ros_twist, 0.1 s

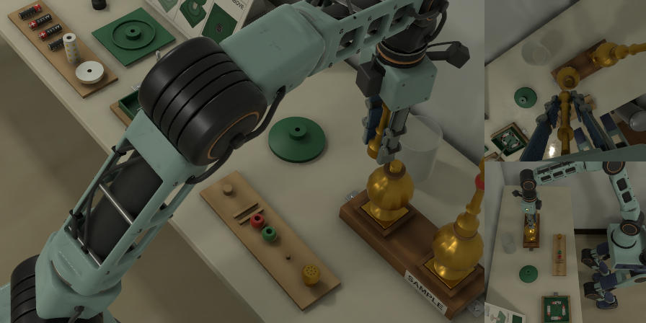R 548 -4 209, -1 0 -100, -22 -98 0, 30. Base. Camera -34 -475 1087, 36 50 -79, 81 -58 0

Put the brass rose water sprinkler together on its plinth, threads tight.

twist: {linear: {x: 0.053, y: -0.063, z: -0.027}, angular: {x: -0.01, y: -0.02, z: 0.46}}
gripper: {position: 0.000}
cmd_vel: {linear: {x: 0.000, y: 0.000}, angular: {z: 0.00}}
